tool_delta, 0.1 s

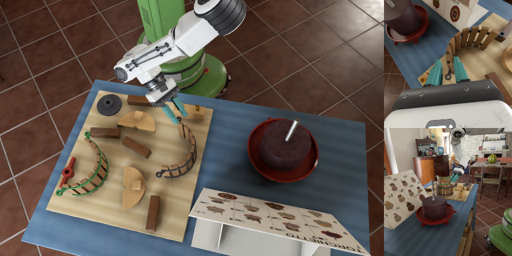R -88 860 503, 49 70 -52, -73 0 -69, 30. Base. Camera 1014, -5 88 47, 100 5 0

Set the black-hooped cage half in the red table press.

R500500504 B500500500
